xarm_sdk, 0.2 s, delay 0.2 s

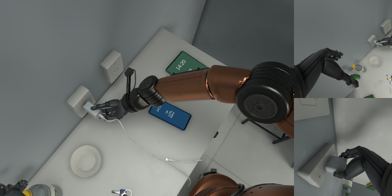R 708 -6 136, 73 68 -4, -10 5 -99, 38, tips 8 11 104, 21 60 106, 6 62 106, -9 32 49. L 541 200 496, 0 0 -100, -100 0 0, 81, tips 13 10 103, 18 -89 104, 3 -89 105, -11 -90 102. Camera 441 96 865, 20 -30 -93, -81 -59 1
right.set_servo_cartesian([707.7, -6.4, 135.7, -92.0, 6.2, -47.3])
right.set_gripper_position(396)
right.move_thumb(7.8, 10.7, 104.3)
right.move_index(20.9, 59.9, 105.9)
right.move_middle(6.0, 62.0, 105.9)
right.move_ring(-8.5, 31.8, 49.3)
left.set_servo_cartesian([541.3, 200.2, 496.5, -180.0, 0.0, -90.0])
left.set_gripper_position(850)
left.move_thumb(12.6, 10.3, 103.3)
left.move_index(17.8, -89.0, 104.3)
left.move_middle(3.4, -89.5, 105.3)
left.move_ring(-10.6, -90.1, 102.1)

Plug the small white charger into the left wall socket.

right.set_servo_cartesian([721.0, -7.4, 142.0, -92.0, 8.1, -47.9])
right.set_gripper_position(235)
right.move_thumb(15.2, 50.5, 91.6)
right.move_index(17.7, 37.7, 98.8)
right.move_middle(5.0, 40.8, 97.9)
right.move_ring(-8.6, 31.8, 49.2)
left.set_servo_cartesian([542.6, 200.2, 495.9, -180.0, 0.0, -90.0])
